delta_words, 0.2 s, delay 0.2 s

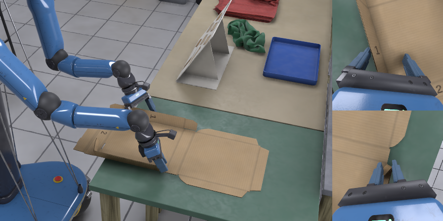R 20 1177 1233, 39 92 4, 10 0 -99, 27. L -52 1194 1524, 44 84 -31, -68 10 -73, 90. Base. Camera 1999, 2 60 80, 100 -3 0

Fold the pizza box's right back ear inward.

R right 2 down 2 away 7 tipaway 0 close 20 L down 5 away 1 tipaway 1 open 1 B500500500
